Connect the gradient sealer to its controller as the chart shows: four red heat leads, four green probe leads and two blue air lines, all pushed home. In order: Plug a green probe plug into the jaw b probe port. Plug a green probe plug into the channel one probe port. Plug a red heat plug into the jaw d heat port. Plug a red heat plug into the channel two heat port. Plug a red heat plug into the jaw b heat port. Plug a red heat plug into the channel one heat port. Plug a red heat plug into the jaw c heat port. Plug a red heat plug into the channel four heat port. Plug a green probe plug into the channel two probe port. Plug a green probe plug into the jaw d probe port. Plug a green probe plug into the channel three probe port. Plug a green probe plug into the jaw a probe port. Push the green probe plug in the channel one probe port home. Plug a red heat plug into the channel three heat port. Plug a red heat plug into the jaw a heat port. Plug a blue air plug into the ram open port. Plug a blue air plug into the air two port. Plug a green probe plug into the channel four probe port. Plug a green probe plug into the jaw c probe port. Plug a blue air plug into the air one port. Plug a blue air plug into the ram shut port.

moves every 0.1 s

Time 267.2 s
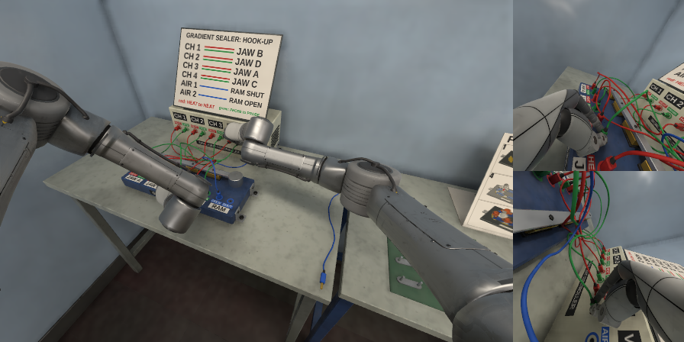C541 R484620430511576564409483537000t517541633i518562635m507548567r489547560e563582328 L439630378518553583598500478000t517460634i518439635m507451568r489453560e410536326 E500541

Rt505537480 Lt505462480
Rt505537480 Lt505462480
Rt505537480 Lt505462480
Rt505537480 Lt505462480
R504501505t505537480 L501506501t505462480
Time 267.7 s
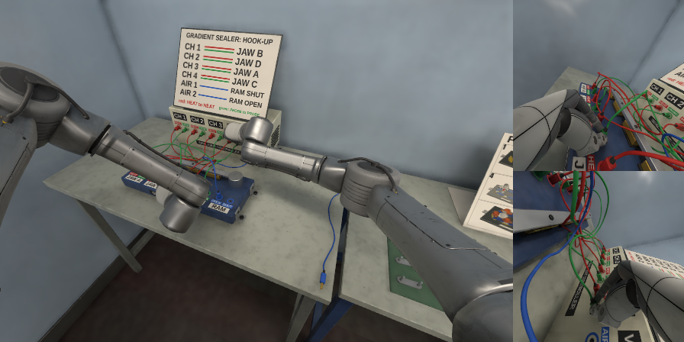C541 R484620430512576564409483537000t517541633i518561635m507548567r489547560e563582328 L439630378518554582598500479000t517460634i518439635m507451568r489453560e410536326 E500541

R502501500t505537480 L500501501t505462480
R501500497t505537480i508462478 L500498500t505462480
R501499497t505537480 L501497500t505462480
R501499497t505537480 Lt505462480
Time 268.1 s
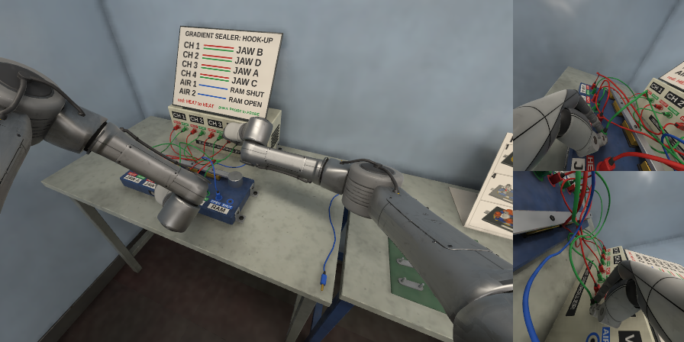C542 R484620427512576564409483537000t517541633i517562635m507548567r489547560e564582326 L439629377518555582598500478000t517460634i517439635m507451568r489453560e410534323 E500541

Rt505537480 Lt505462479
Rt504531485i507468483r500500499 Lt505461479
Rt503530486 Lt505461479
Rt504534483i507465481 Lt505461479
R501499498t502518493i504481492 L501499500t502479492i504521491
R502499500t500501500i500499500r500500501 L501501500t500500499i500501500
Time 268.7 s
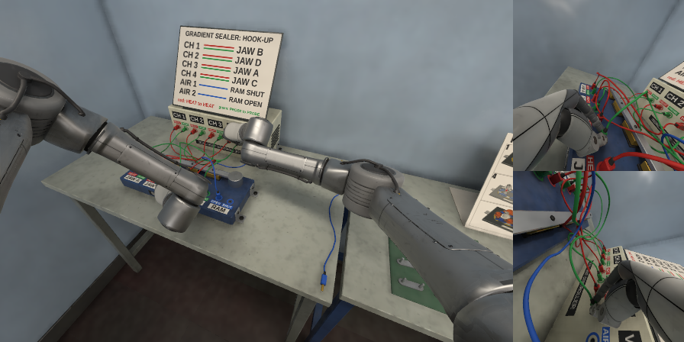C542 R484620427512576564409483537000t517540633i518562635m507548567r489547559e565583325 L439629376518555582598500478000t517460634i519439636m507451568r489453560e410534323 E500541

R502499501t500499500i499500500 L501502500t500501500i499499500
Ri499500500 L500501500i498500500
Rt500500499i499500499 Lt500501500i499500499
Rt500499499i499501499 Li499499500
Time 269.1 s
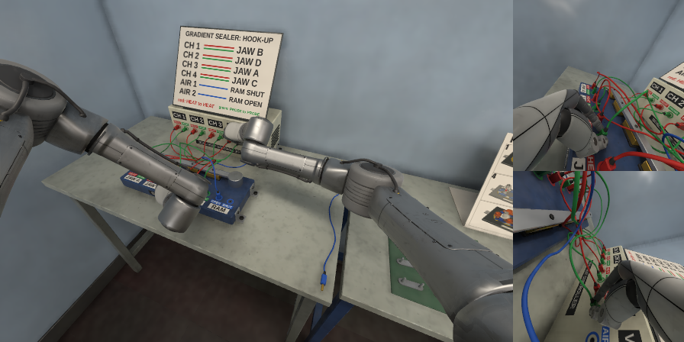C542 R484620428512576564409483537002t517538633i517564636m507548567r489547560e564582326 L439630377518555582598499479003t516463634i518437636m507451568r489453560e410534323 E500541

Rt499495500i498504499 Lt499504499i498495499m500500501
Rt498490500i499509499m500500502r500498505 Lt499508500i499491499m500500502r500502505
R501496495t498492501i499508500m500499508r500497507 L501496497t498509500m500501507r500503507
R499493490i500504501m500499506r500497507 L500489494t499505501m500501505r500503507e502492499
